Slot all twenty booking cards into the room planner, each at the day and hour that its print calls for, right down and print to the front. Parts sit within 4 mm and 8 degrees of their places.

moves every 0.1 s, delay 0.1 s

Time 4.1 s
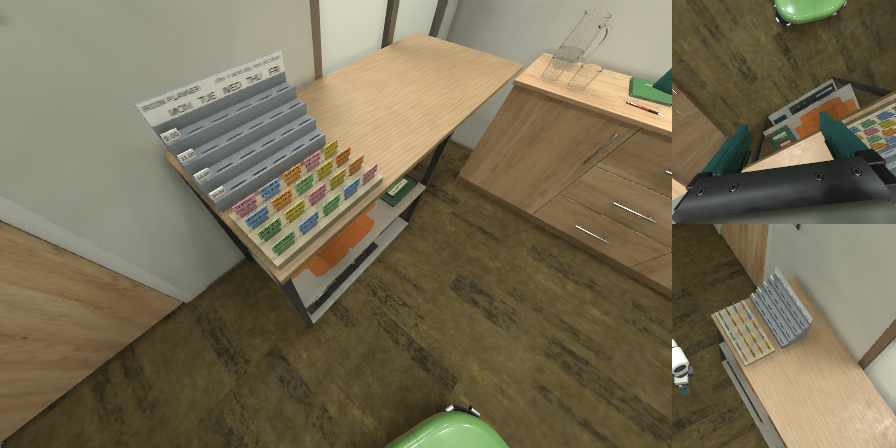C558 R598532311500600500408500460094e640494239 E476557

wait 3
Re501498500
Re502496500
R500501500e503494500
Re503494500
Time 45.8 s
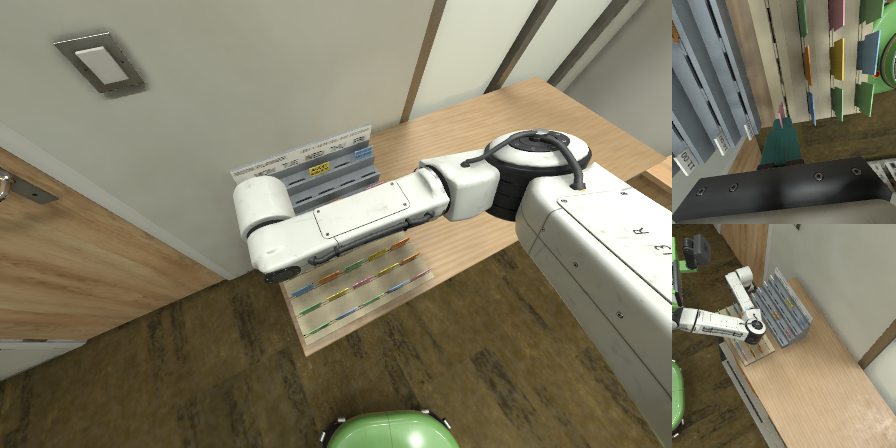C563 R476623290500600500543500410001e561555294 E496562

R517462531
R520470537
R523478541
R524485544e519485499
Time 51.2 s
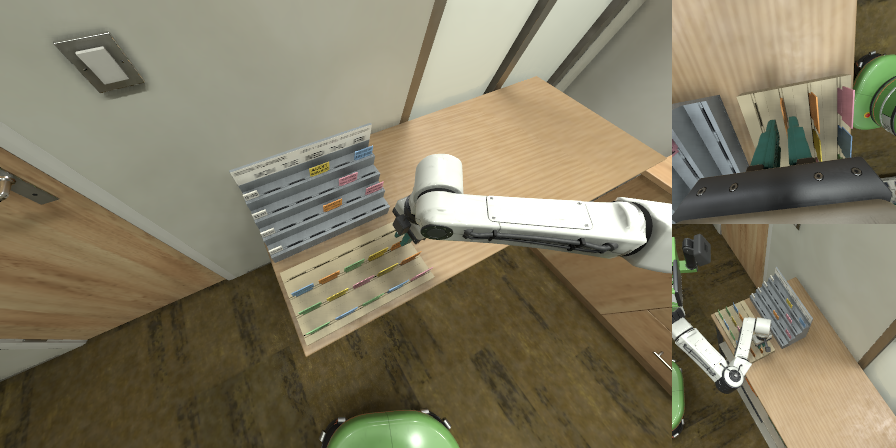C563 R544638306500600500543500410016e615558264 E496562

hold
hold
R500508500
R500516500
R500517500
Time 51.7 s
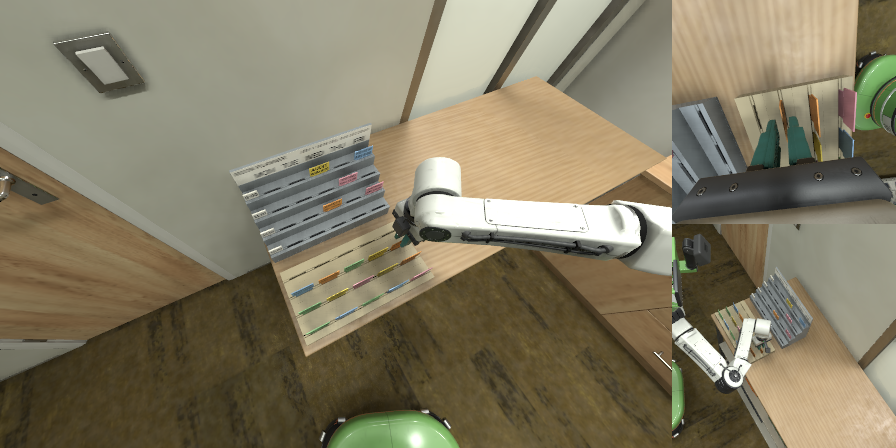C563 R544641306500600499543499410016e615560264 E496562

R500512500
R500506500
hold
hold
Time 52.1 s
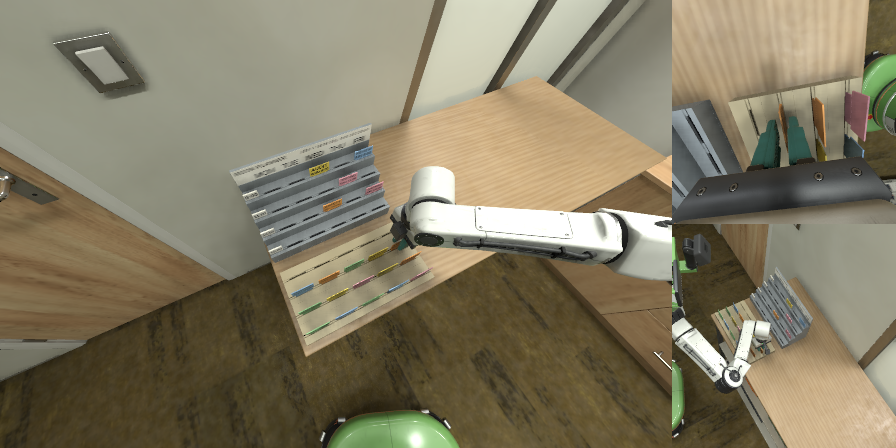C563 R544645307500600500543500410016e614562263 E496562

R500500500500500500484
hold
hold
hold
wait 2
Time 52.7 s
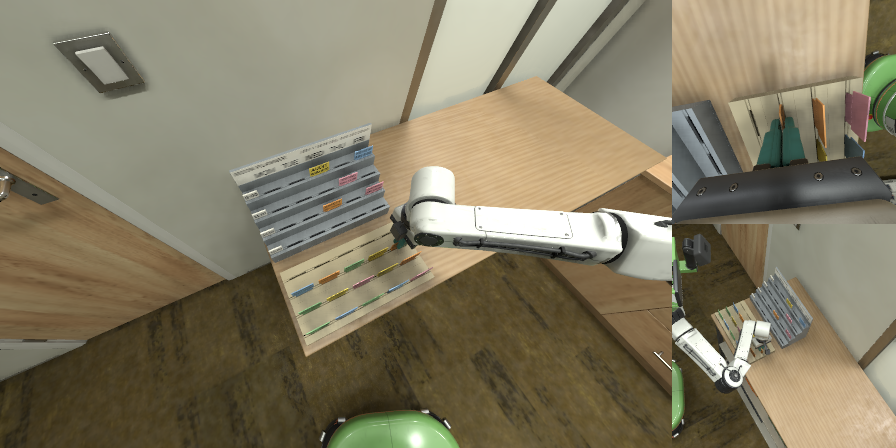C563 R544645307500600500543500410002e614562263 E496562

hold
hold
R500483500
R500467500
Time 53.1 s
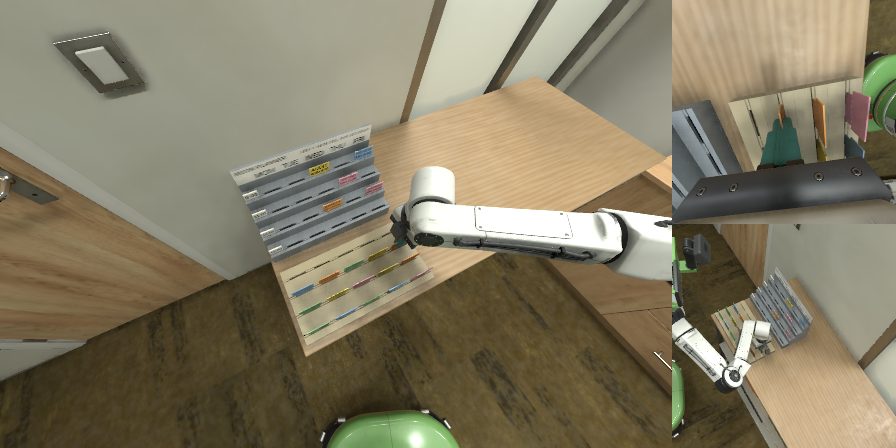C563 R544642307500600500543499410001e614561263 E496562

R496455500e506474507
R490453500e503472510
R479454500
R469459500
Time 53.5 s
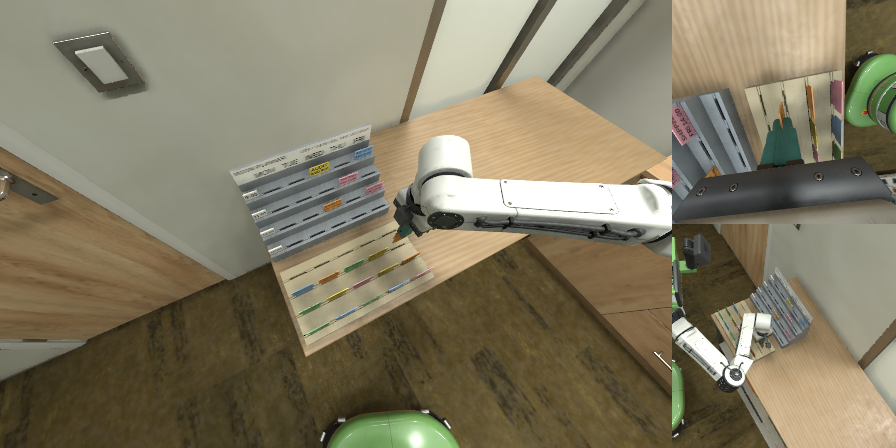C563 R541626307500600500543500410001e616552266 E496562

R458470500
R452482501500500500500
R447493501
R446501500e456504528
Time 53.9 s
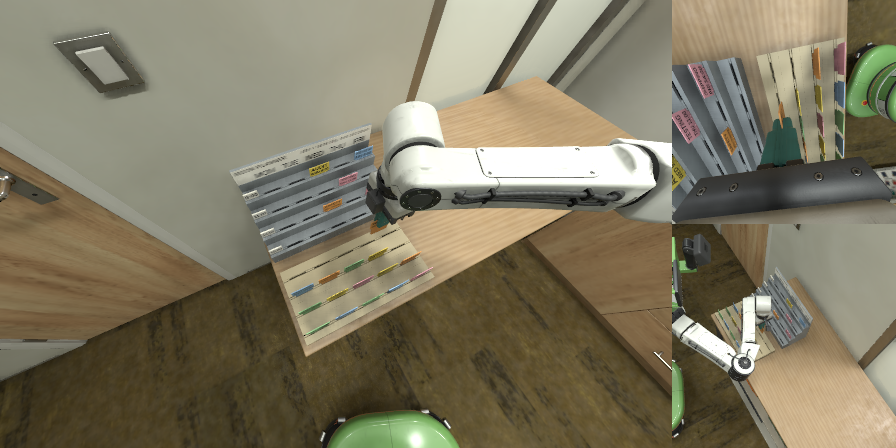C563 R520614307500600500543500410001e601549280 E496562

R446507500e454506525
R447511501e453509521
R448515501e452512517
R449517500e452512513
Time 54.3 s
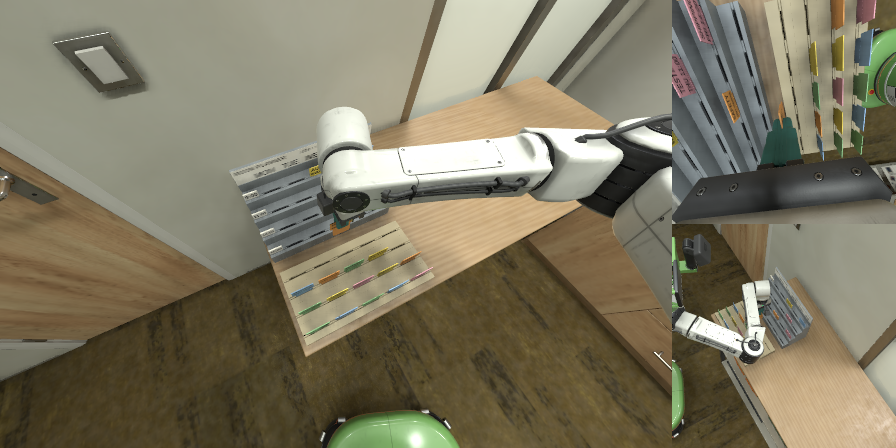C563 R500618308500600499543499410001e586550288 E496562

R450519500e451512510
R451521500
R457522501
R465520500
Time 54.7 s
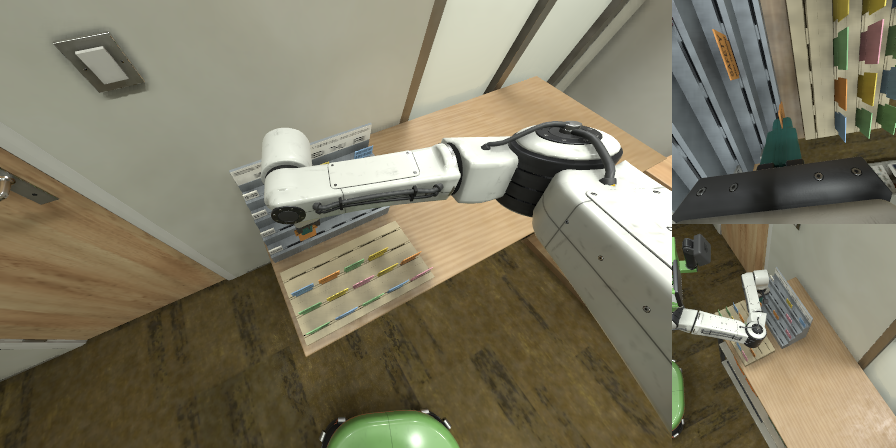C563 R479627308501600499543499410001e565556293 E496562

R479515500
R491510500
R498504501
R499501500
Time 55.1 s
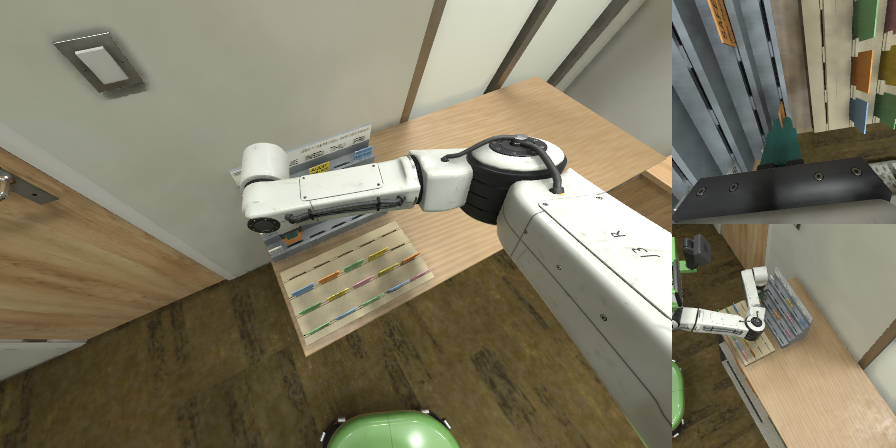C563 R471633308500600500543500410001e554560292 E496562

hold
R500500500
R500501500
R500505500
R500511500
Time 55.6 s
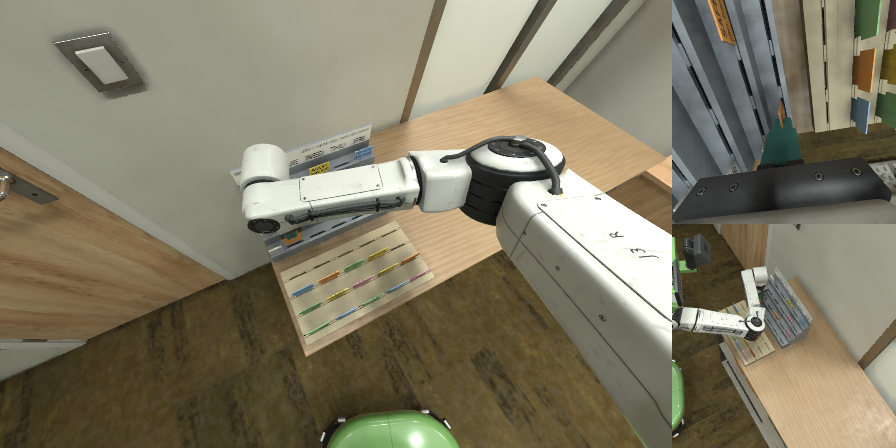C563 R471633308500600500543500410001e554561292 E496562

R500519500
R500524499e497510496
R501524500e497508497
R500515500
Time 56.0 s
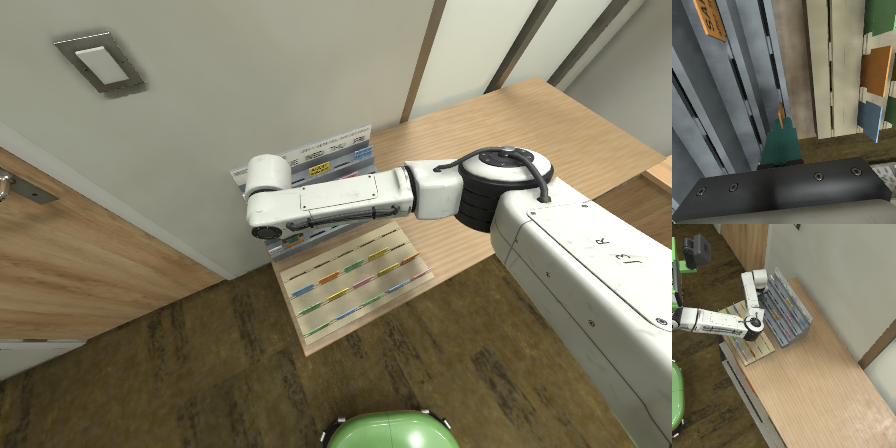C563 R471641308500600500543500410001e553564291 E496562

R500508500
R500504500500500500515
hold
hold
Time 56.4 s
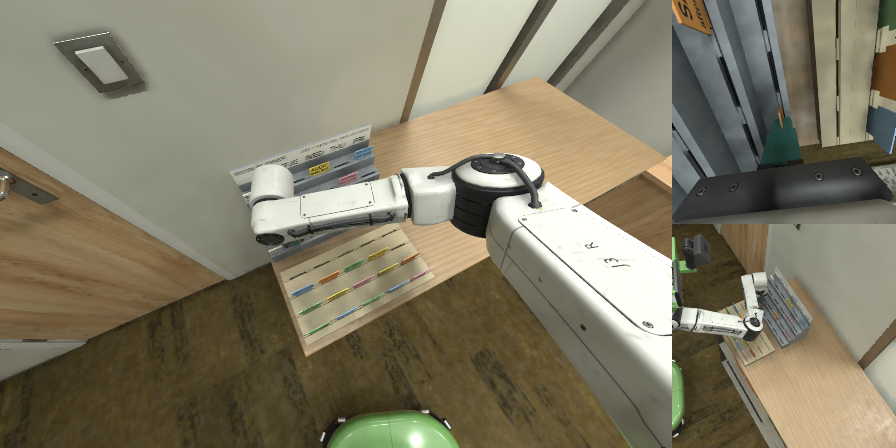C563 R471645308500600499543499410001e552565291 E496562

hold
hold
hold
hold
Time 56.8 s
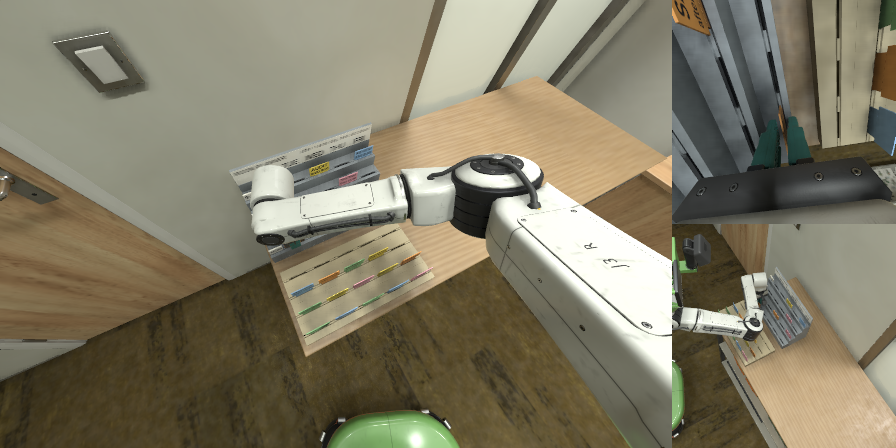C563 R471645308500600499543499410016e552566290 E496562

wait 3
R500486500
R503472499
R514466498
R527470495500500500500
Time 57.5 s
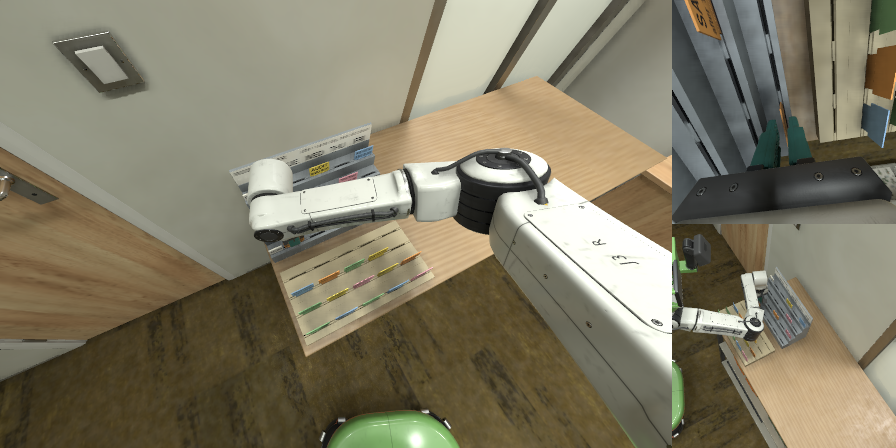C563 R472638308500600500543500410016e557562292 E496562

R538479494e540489499
R544489493e544492495
R547496493e545496491
R547500492e545498487
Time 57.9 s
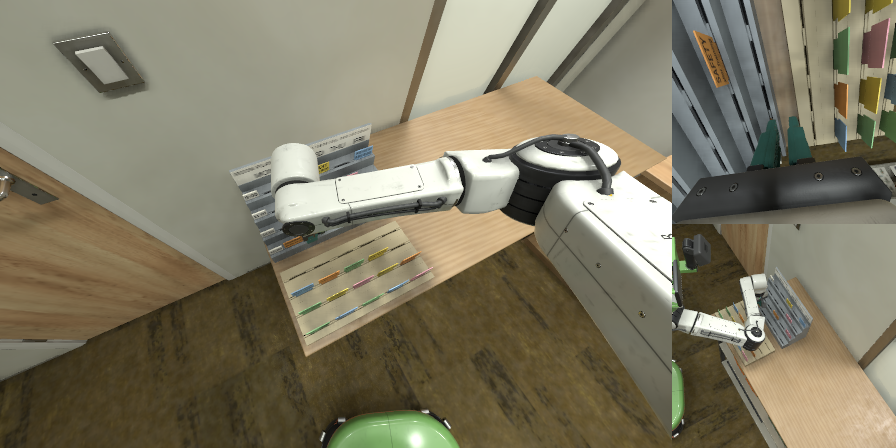C563 R488630305500600500543500410016e575558290 E496562

R547503492e544499484
R547505493e543499482
R547507493e542499480
R547508492e540498478
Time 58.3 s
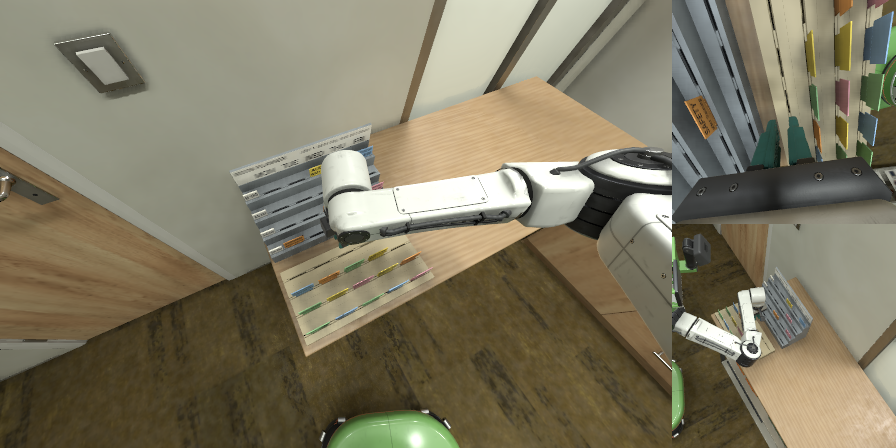C563 R508632302500600500543500410016e593558282 E496562

R544510493e537498477
R539511494e531499478
R526511496e519501485
R512509497
